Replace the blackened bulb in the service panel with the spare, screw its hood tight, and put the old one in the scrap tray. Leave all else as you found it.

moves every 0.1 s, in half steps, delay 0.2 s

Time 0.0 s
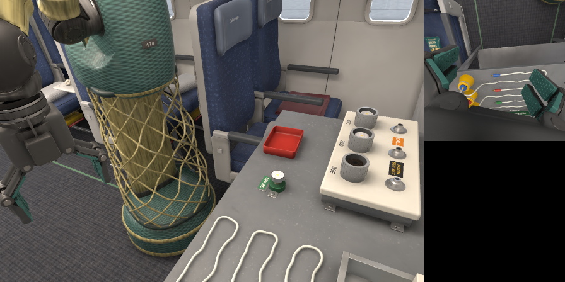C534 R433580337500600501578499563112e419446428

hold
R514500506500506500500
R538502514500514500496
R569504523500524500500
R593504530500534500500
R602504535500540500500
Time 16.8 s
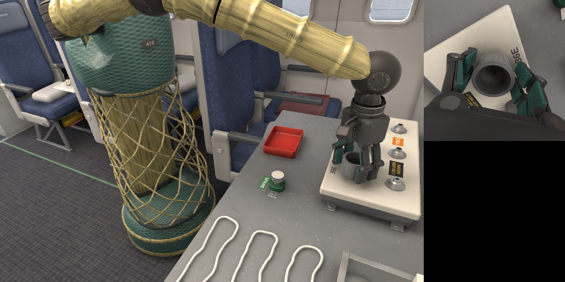C534 R574618384500600500489500599068e469515421

R500500503500612500500
R501498501500612500500
R501498501500612500500
R500500500501612499500e511492517
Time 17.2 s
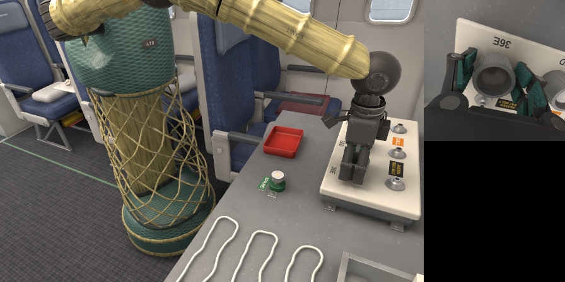C534 R574618384500600500566500575068e472512426

R500500500501612499500
R500500500500612500500
R501498501500612500500
R500498503500612500500
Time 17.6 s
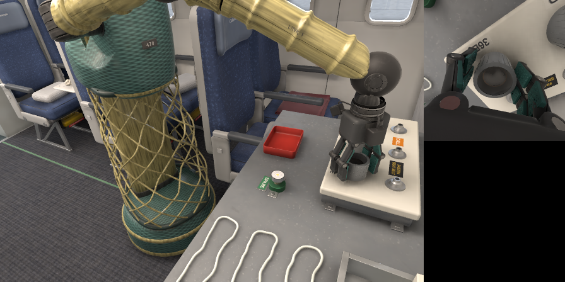C534 R574618384500600500600500501068e476510431

R499498501500612500500e512492521
R500500500501612499500
R500500500501612499500
R500500500500610500475
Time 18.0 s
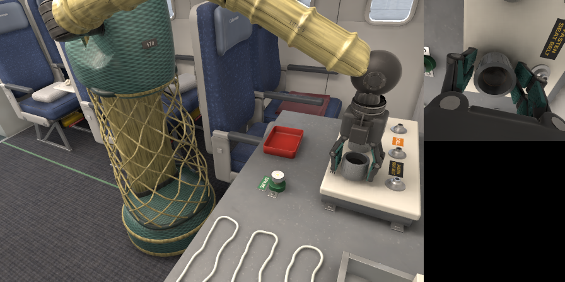C534 R574618384500600500568500427068e479509436

R501498501500580500500
hold
R499500501500476500500e488500481
R499500501499424501500e475502465
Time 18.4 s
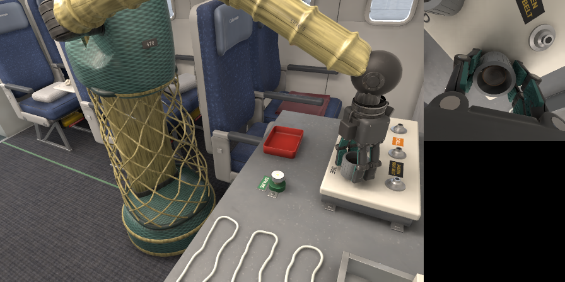C534 R574618384500600500518500402054e481508440

R499500501499394501500
R499500501500386500500
R499500501500386500500
R499500501499386501500
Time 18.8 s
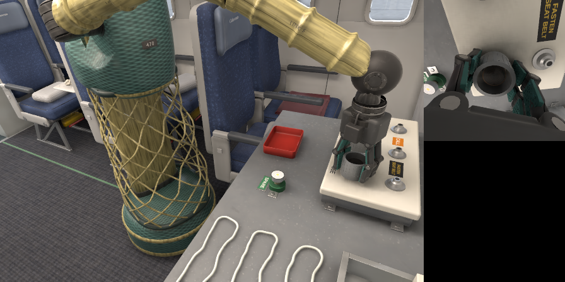C534 R575618384500600500575500434054e477509433

R499500501499388501500e482508473
R499500501499388501500
R499500501500388500500
R499500501500388500500
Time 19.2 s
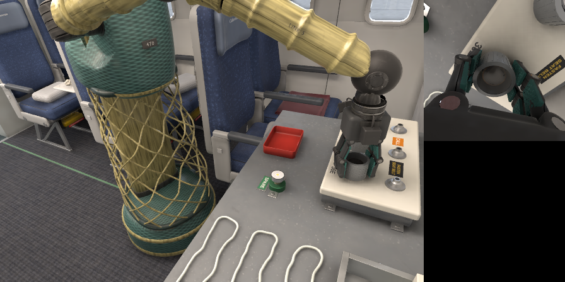C534 R575618384500600500599500512054e474511428

R499500501499388501500
R499500501499388501500e484518474
R499502501499392501500
R497502500499400501500
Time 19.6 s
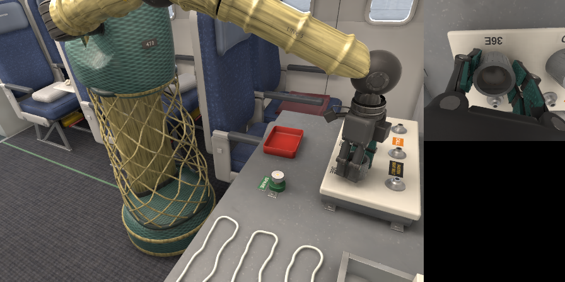C534 R574618384500600500558500581054e470513423

R499502501499404501500
R499502501499400501500
R499502501499394501500
R499502501497392500500
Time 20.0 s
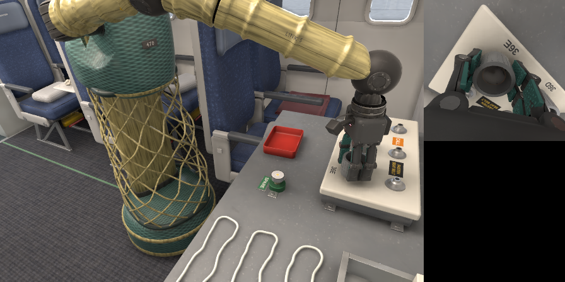C534 R574617384500600501488499599054e468516419

R499502501497394500500
R499502501497394500500
R499502501497392500500
R499502501497392500500
